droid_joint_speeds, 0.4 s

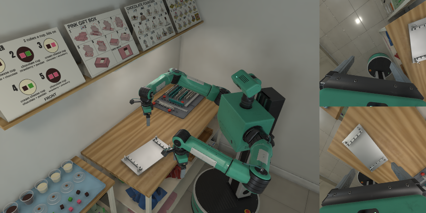R joints 111 30 -97 77 -73 97 -132, 672 -172 310, 0 0 -100, 0 -100 0, 110. L joints 117 48 -100 96 -71 98 -132, 588 275 319, 0 0 -100, 0 -100 0, 110. Torso joints 565. Base. Camera 917 1061 1329, -21 -78 -59, -97 25 2

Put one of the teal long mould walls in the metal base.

[-0.01, 0.04, -0.01, 0.05, -0.01, -0.01, 0.05, 0.00, 0.00, 0.00, 0.00, 0.00, 0.00, 0.00, 0.00, 0.00, 0.000, 0.000, 0.000, 0.000]
